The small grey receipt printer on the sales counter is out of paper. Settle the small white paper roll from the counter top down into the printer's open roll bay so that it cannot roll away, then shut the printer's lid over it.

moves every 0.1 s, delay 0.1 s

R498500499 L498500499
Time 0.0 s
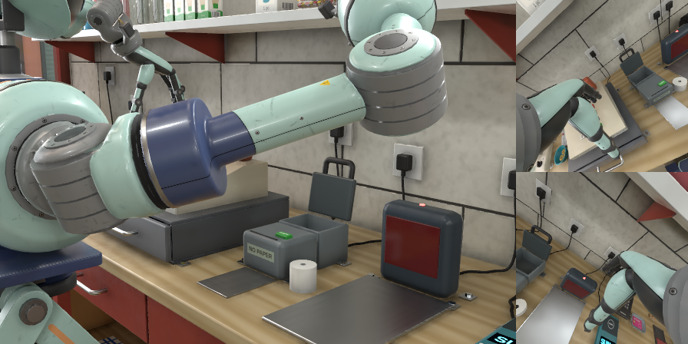C511 R553516485501600500576500565096t515488623i521606624m504606625r487607622e527502392 L441523546499600500424500435096t515512623i521394624m504394625r487393622e337472537

R498499499m500498500
Ri498500500m500481499r500489501
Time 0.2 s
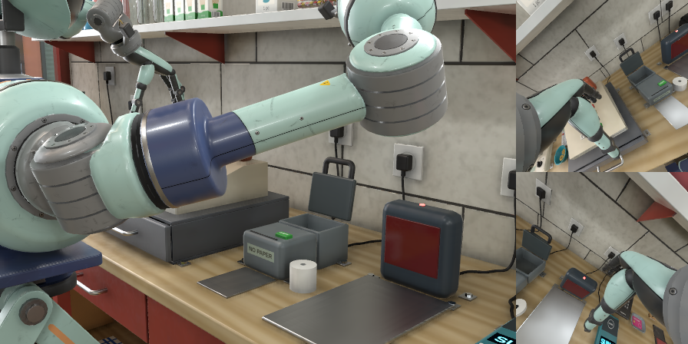C511 R553516485500600500576500565096t515488623i521606624m504606625r487607622e527502392 L441523546499600500424499435096t515512623i521394624m504394625r487393622e336472537

Ri496500500m500456485r500458494 L499499499
Ri495500500m502444462r502436467
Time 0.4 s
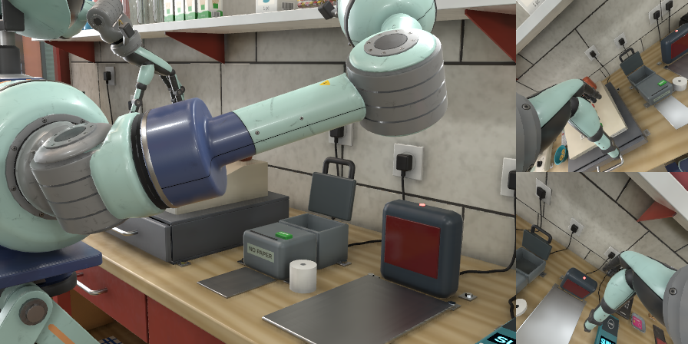C511 R553516485500600500576500565093t515488623i519606624m504586623r487592623e527502392 L441523546499600500424499435096t515512623i521394624m504394625r487393622e336472537

Rm502457456r503448447
Ri498500500m502481468r502476456
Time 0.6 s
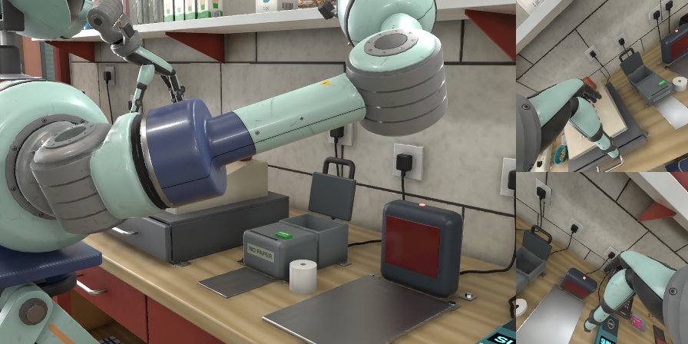C511 R553516485500600500576500565074t515488623i516605624m505548592r489544592e527502392 L441523546499600500424499435096t515512623i521394624m504394625r487393622e337472537

Rm501495486r501496478
Rm500499493r500499493
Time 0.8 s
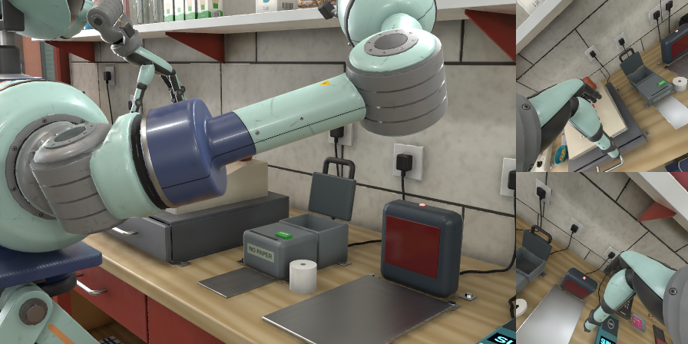C511 R553516485500600500576500565072t515488623i516605624m506544579r490540571e527502392 L441523546499600500424499435096t515512623i521394624m504394625r487393622e337472537

Ri499500500m500500495r500500495
R494505502501502500500t500503501i499496501
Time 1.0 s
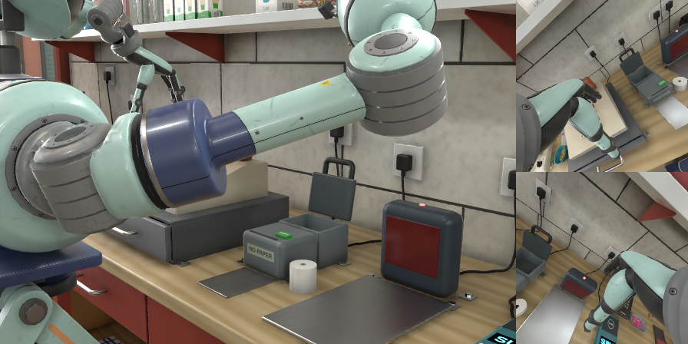C511 R553516485500600500576500565072t515488623i515605624m506543576r490540568e527502392 L441523546499600500424499435096t515512623i521394624m504394625r487393622e337472537

R487514506502506500500t500507501i500493501
R479524511503510501500t500510501i500490501
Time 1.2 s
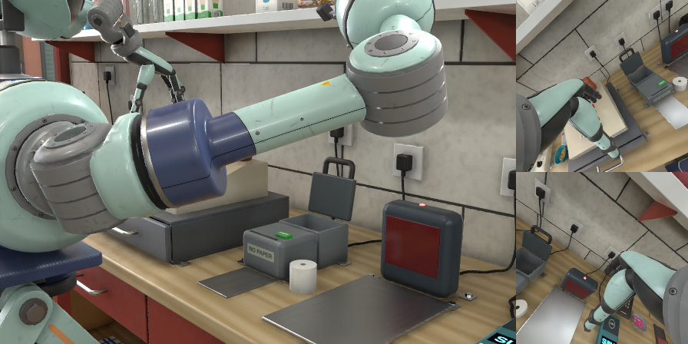C511 R551519487500600501579499562067t515491624i515601625m506544574r490540567e527503392 L441523546499600500424499435096t515512623i521394624m504394625r487393622e337472537

R473531515504512502500
R469536518505514502500t500505500i500494500
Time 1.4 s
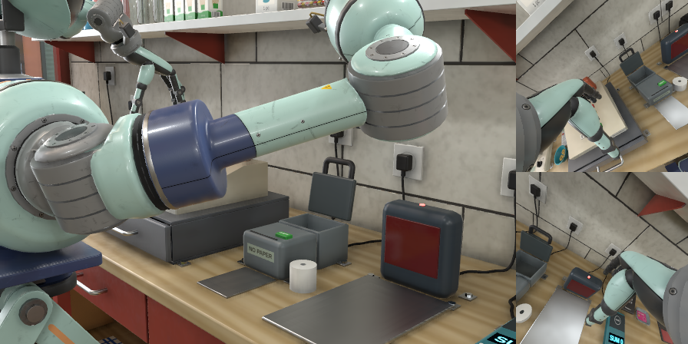C511 R546525490499600504584498555057t515497624i515595625m506544574r490540566e528504394 L441523546499600500424499435096t515512623i521394624m504394625r487393622e337472537

R468538518505515502500i500499500
R467538519505515502500t500508501i500491501m500500499r500500499
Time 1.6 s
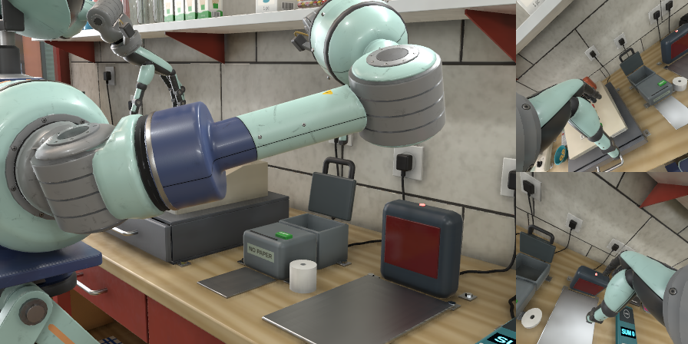C511 R539533494499600508589497545054t515499624i515593625m506544574r490540566e528507398 L441523546499600500424499435096t515512623i521394624m504394625r487393622e337472537

R467538519505515502500t500502500i500499500m501500500
R468538518505515501500t500505500i500494500m500500499
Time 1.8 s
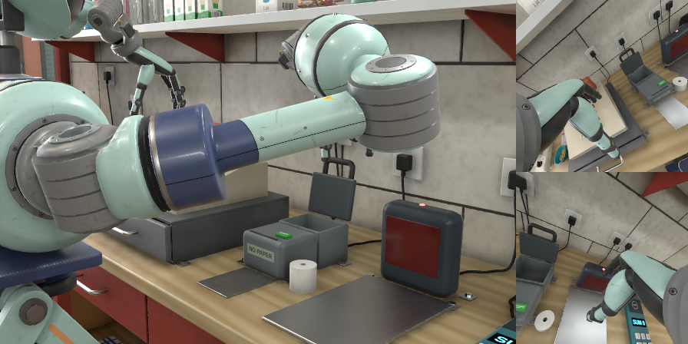C511 R533541498499599512593497535048t515503625i515589626m506544574r490540566e529509403 L441523546499600500424499435096t515512623i521394624m504394625r487393622e337472537

R470539517505515501500t500499500i500503500m500500501
R473542515505515502500
